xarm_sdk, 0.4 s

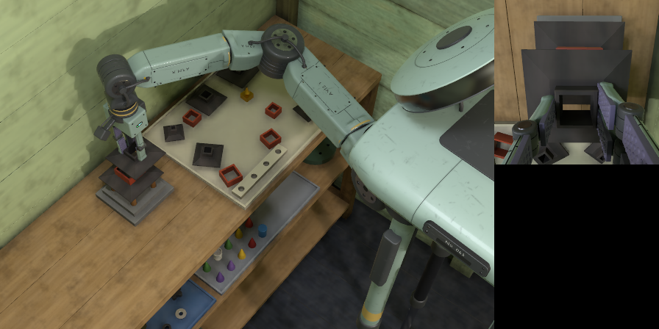R 731 282 918, -1 0 -100, 100 10 -1, 37. Base. Camera -179 793 2247, 42 -41 -81, -70 -71 -1
arm.set_servo_cartesian([731.1, 282.5, 918.3, -179.5, 0.2, 95.6])
arm.set_gripper_position(263)
base.move(0.0, 0.0, 0.0)

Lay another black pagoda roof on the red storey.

arm.set_servo_cartesian([731.4, 305.7, 911.8, -180.0, -0.2, 95.5])
arm.set_gripper_position(196)
base.move(0.0, -0.2, 0.0)
